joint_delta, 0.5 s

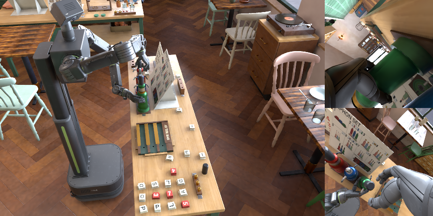R joints 112 10 -110 97 101 -71 87, 441 50 366, -47 4 -88, 88 -5 -47, 46, tips 13 10 104, 20 69 105, 6 68 105, -8 34 55, -18 33 50. L joints 37 33 -108 90 -84 -58 45, 444 50 109, 100 3 -1, -3 100 0, 66, tips 13 0 105, 17 -81 106, 3 -77 105, -11 -78 102, -24 -79 90. Torso joints 863. Base. Camera 410 -1428 1312, 9 74 -66, 99 -12 -1

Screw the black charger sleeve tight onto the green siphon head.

R500500500500500500500501t500499500i500500500m500501500r500500500l501500499 L454467545496563439418484t501478500i500507501m500509500r501505500l500503501 B500500500
